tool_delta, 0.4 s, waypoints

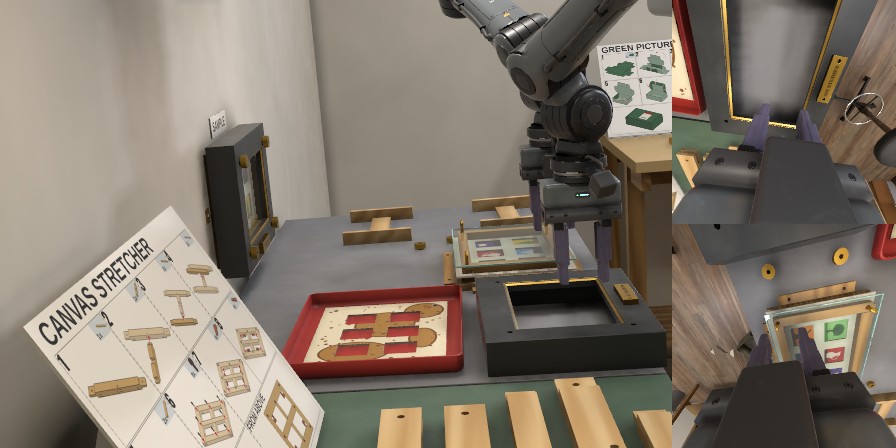R 312 370 1531, 0 100 0, -100 0 9, 40. L 286 369 1233, 0 100 0, 100 0 -9, 40. Base. Camera 1349, -2 22 98, 100 10 0

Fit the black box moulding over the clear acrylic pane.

R501501500500500496500 L501499500500500504500 B498511500
